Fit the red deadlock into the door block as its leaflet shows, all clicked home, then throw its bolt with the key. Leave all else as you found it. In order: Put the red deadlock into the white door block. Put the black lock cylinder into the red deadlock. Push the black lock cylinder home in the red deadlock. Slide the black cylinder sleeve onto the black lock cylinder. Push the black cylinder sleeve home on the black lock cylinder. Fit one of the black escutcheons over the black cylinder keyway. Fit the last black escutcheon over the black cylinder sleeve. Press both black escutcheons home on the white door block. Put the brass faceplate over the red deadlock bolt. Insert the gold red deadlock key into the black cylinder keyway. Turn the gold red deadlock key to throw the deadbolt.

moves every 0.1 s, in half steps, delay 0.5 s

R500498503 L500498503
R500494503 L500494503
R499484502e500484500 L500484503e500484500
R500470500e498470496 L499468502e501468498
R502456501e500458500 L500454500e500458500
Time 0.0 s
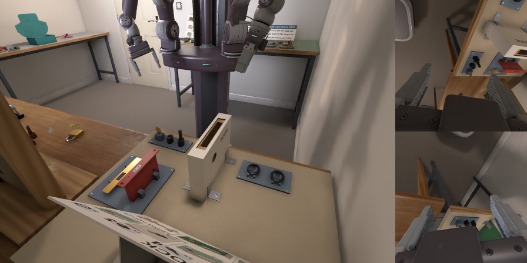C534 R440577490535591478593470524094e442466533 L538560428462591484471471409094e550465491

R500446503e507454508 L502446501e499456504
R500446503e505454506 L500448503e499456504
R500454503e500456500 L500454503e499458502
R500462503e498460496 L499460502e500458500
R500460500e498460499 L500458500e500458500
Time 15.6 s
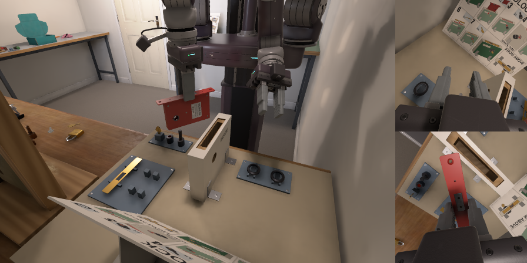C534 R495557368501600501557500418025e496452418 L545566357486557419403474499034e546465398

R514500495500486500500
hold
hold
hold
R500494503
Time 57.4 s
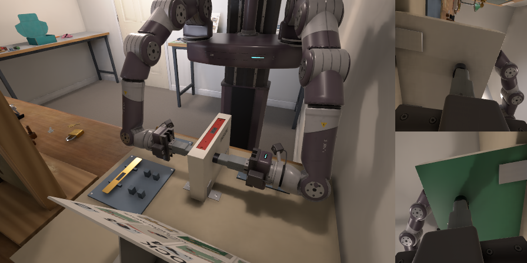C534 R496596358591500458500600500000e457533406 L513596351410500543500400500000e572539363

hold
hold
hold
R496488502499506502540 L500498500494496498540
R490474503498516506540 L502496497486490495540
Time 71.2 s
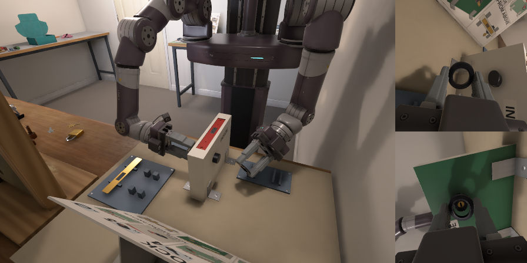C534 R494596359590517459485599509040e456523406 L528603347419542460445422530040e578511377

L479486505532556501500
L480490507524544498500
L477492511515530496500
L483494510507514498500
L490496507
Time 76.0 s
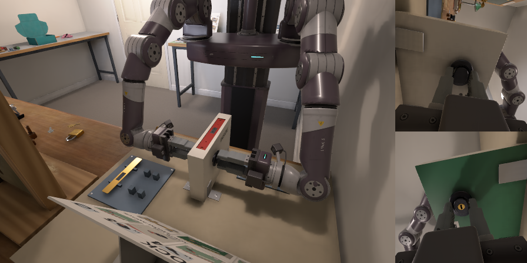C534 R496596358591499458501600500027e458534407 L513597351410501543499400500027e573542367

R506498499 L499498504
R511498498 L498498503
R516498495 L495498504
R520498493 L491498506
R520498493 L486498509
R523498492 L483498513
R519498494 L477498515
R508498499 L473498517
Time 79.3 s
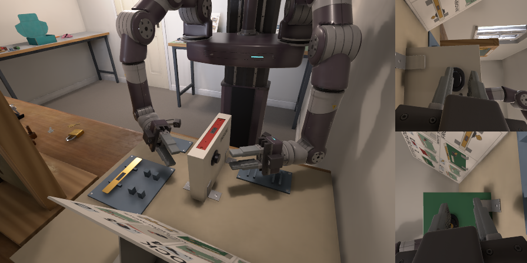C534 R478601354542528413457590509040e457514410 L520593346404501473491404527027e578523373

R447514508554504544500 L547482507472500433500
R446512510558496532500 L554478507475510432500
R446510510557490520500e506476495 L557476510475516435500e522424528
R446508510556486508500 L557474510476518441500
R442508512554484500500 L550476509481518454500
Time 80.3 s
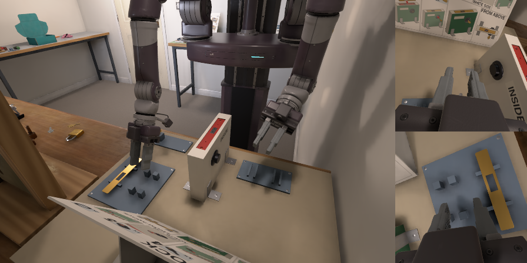C534 R449610359484592463415507553040e468493404 L543586350444555438421488561027e576484387

R488502506511498495500
hold
hold
L502498501
hold
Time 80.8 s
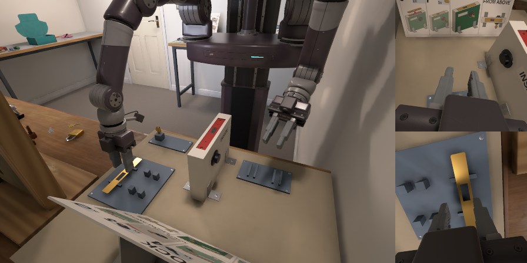C534 R437613361500600498409501542040e459503402 L546584350447558438424500565027e578482388

R500500503500500500496
R500506503
R502512501
R502520501
R503524502499500502500
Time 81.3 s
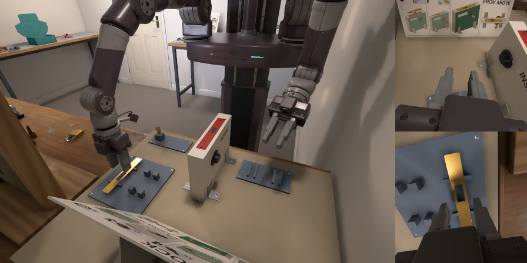C534 R436613362501600501409501542040e459504402 L546584350447558438424500565027e578482388

R502524501
R500518503
R502510501
R502506501
hold
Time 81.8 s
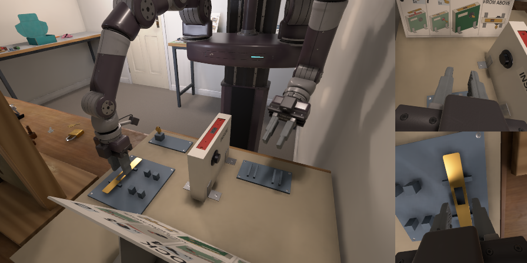C534 R436617362501600500409500542036e459508401 L546584350447558438424500565027e578482388

hold
hold
R500498503500500500464
hold
hold
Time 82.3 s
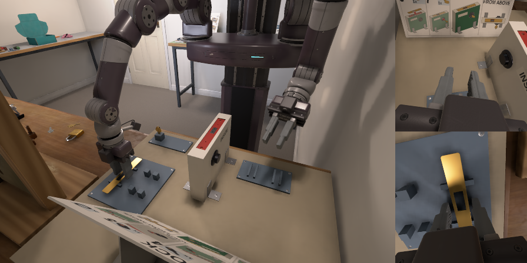C534 R436621362500600500409500542036e459511401 L546584350447558438424500565027e578482388

hold
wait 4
R502494501
R502486501
R504472501500494500500
R509456501500484500500
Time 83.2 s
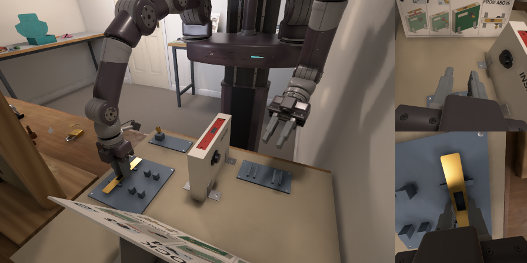C534 R436621362500600500409500542024e459511401 L546584350447558438424500565027e578482388

R518442503500466500500
R531434505500446500500
R541430508501428498500
R550430507503418500500
R559432508502414501500
R563436509500414500500
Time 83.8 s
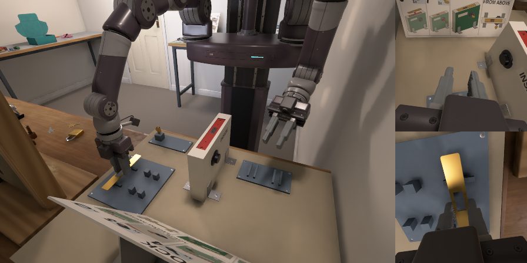C534 R437614362500600500406500534024e460502402 L546584350447558438424500565027e578482388

R567438509501414498500
R573442509503412500500
R579446508502412501500
R582450506500412500500
R584454504501412498500
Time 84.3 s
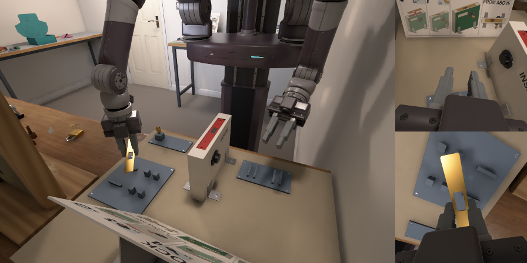C534 R450596363500600500406500465024e469483403 L546584350447558438424500565027e578482388

R586460504501410498500
R588466502501410498500
R589470500500410500500
R589476500500410500500
R587484499501410498500
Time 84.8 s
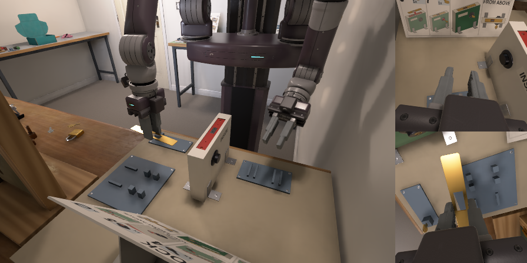C534 R470582365499600500461500408024e483469407 L546584350447558438424500565027e578482388

R583492498501410498500
R574502497500410500500
R557512497500422500500
R537520497500444500500
R520520500500466497500
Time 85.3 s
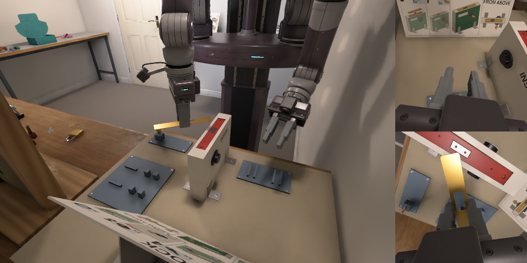C534 R493574365499600500542500409024e497463409 L546584350447558438424500565027e578482388

R506516502
R500510503
R499504504500500500500
R500498503
hold
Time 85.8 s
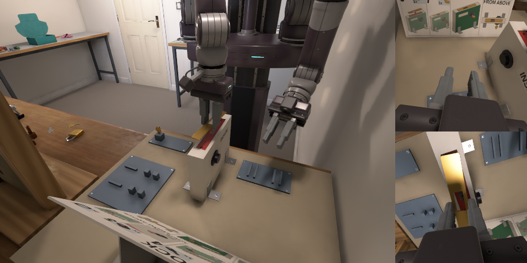C534 R508577364499600500589501455024e504466407 L547584350447558438424499565027e578482388

hold
R499500502
R497504500
R497508500499500502500
R499510502
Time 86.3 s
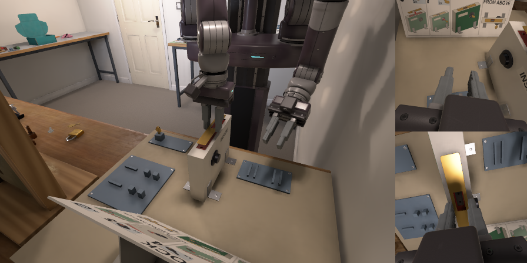C534 R508579364500600500591500458024e504467407 L546584350447558438424500565027e578482388

R499508502
R498504503
hold
hold
R500498503
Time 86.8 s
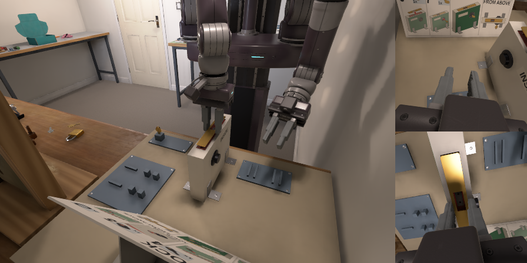C534 R508581363499600500591501458024e505468406 L546584350447558438424500565027e578482388

hold
R500500503500500500510
R499498502500500500509
R499498502
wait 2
R500496503
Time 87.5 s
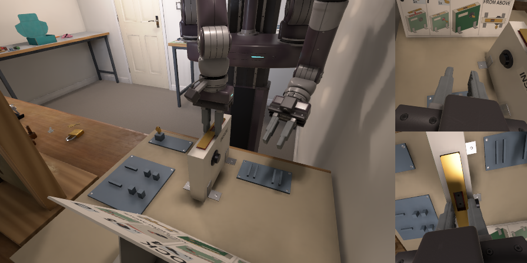C534 R508582363499600500591501458024e504469405 L546584350447558438424499565027e578482388

R500494503
R500492503
R499490502
R499490502
hold
R499496502
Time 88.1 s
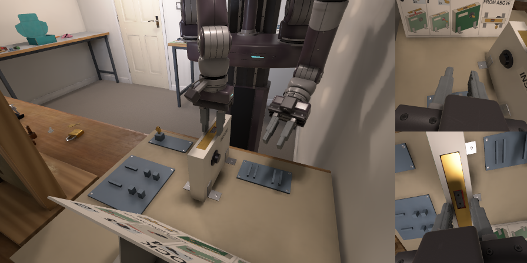C534 R508581363499600500591501458033e505469406 L546584350447558438424499565027e578482388

hold
hold
R500498503
R500498503500500500467
R498498499
R496500495
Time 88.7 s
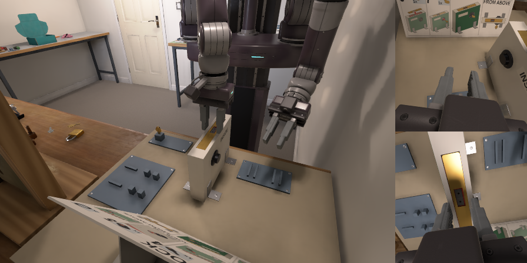C534 R508580363499600500591501458033e504468406 L546584350447558438424499565027e578482388

R491502489
R489502485501500498500
R490506483
R491508486
R495512494
R498512499
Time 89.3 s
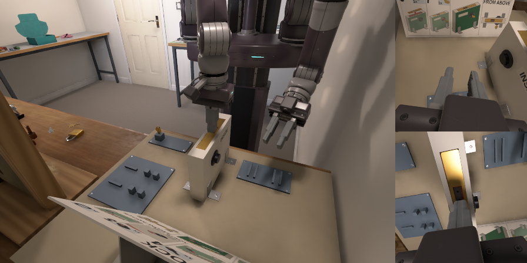C534 R507580362499600500591501458000e504469405 L547584350447558438424500565027e578482388

hold
R500504503
R500492503
R500478503
R500474503
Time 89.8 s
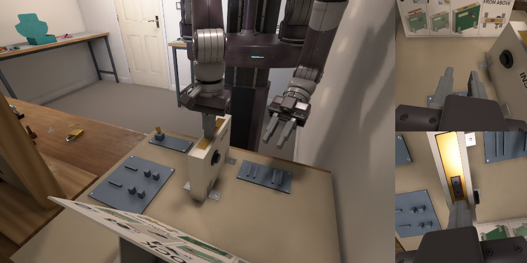C534 R506582358500600501591501458000e503472403 L546584350447558438424500565027e578482388

R500480503
hold
hold
hold
hold
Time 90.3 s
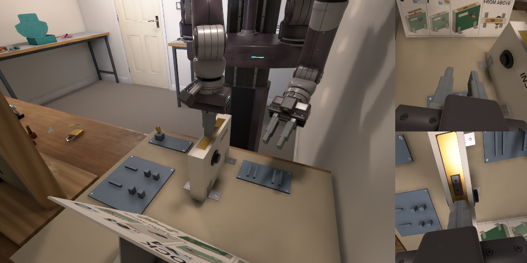C534 R506579358500600501591501458000e503470404 L546584350447558438424499565027e578482388

hold
R498498506
hold
hold
hold
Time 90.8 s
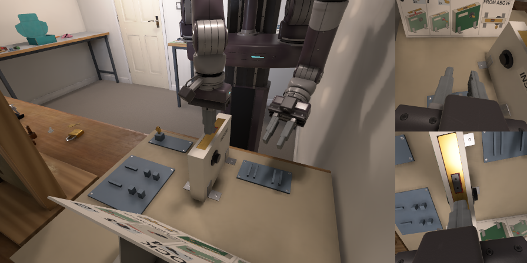C534 R506578358500600501591501458000e503469404 L546584350447558438424499565027e578482388

R492494507497508500524
R485490517493518500500
R473486530485534497500
R461486546479550495500
R450492558476560492500
R446500564475562494500
